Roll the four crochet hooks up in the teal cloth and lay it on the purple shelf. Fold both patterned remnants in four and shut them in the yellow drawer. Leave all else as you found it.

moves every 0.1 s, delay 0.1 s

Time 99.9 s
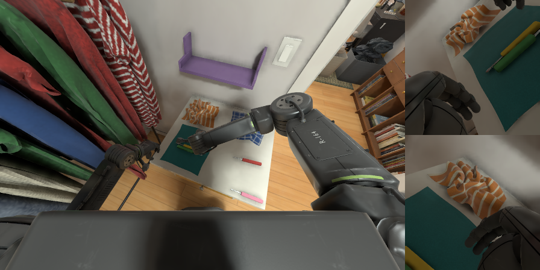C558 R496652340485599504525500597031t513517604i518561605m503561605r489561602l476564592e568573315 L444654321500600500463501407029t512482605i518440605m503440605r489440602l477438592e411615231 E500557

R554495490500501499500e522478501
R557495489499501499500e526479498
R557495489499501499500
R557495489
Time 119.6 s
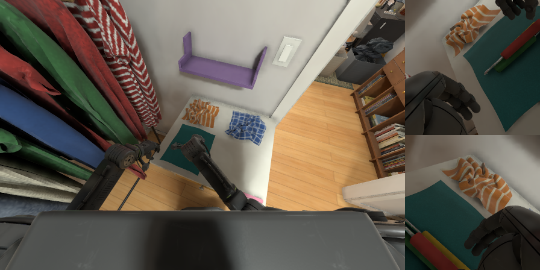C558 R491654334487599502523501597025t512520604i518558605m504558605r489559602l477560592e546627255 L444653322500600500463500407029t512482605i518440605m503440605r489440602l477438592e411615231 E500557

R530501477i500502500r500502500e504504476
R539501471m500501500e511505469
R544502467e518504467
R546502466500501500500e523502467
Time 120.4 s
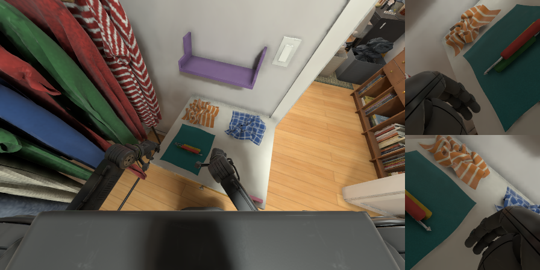C558 R518654313487599503524500597029t512519604i518560605m503561606r489561602l477562592e568628229 L444653322500600500463500407029t512482605i518440605m503440605r489440602l477438592e410615231 E500557

R546502465e519488460
R546503465500501500500e522485462
R545504465e527481465
R545506464e531477467
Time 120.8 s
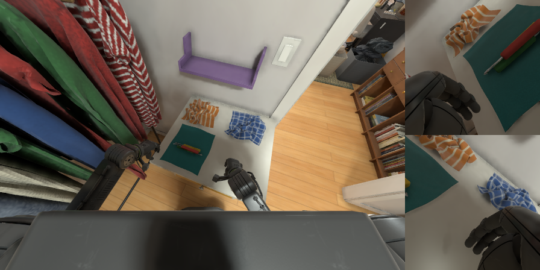C558 R532654303486599503524500597029t512519604i518560605m503561606r489561602l477562592e578623218 L444653322500600500463500407029t512482605i518440605m503440605r489440602l477438592e410615232 E500557

R542509461500501500500e528473466
R540511459
R538513458
R537513458500501499500
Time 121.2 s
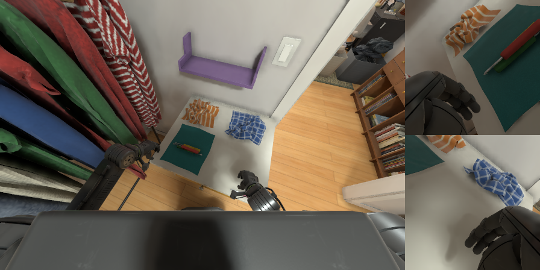C558 R547657289486599504525500597029t512519604i518560605m503561606r489561602l477562592e596607202 L444653322500600500463500407029t512482605i518440605m503440605r489440602l477438592e410615232 E500557

R532512464
R525509472
R515506483
hold
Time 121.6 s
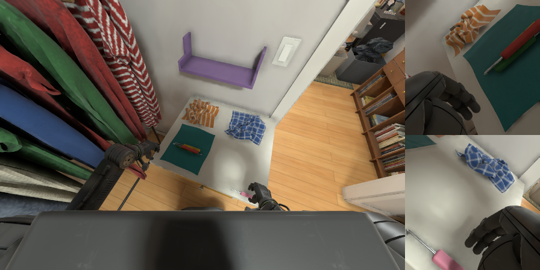C558 R556660279487599504526500597029t512519604i518560605m503561606r489561602l477562592e602596194 L444653322500600500463500407029t512482605i518440605m503440605r489440602l477438592e410615232 E500557

hold
R502502498
hold
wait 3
R502503499
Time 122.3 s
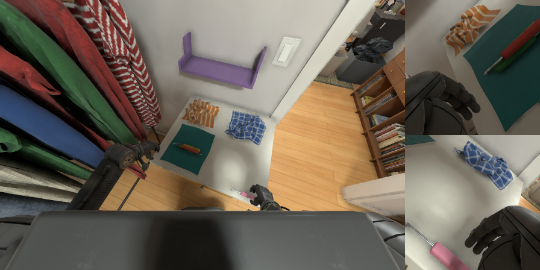C558 R557660278487599504526500597029t512519604i518560605m503561606r489561602l477562592e602595194 L444653322500600500463500407029t512482605i518440605m503440605r489440602l477438592e410615232 E500557

hold
R502503498
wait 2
R503509501
R503516503500499500500
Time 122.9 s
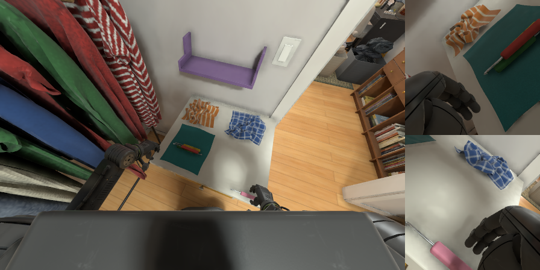C558 R557661278487599504526500597029t512519604i518560605m503561606r489561602l477562592e602596194 L444653322500600500463500407029t512482605i518440605m503440605r489440602l477438592e410615232 E500557

R503520503e491515507
R503519501e490513505
R502515499e489512503
R502511498e488511500
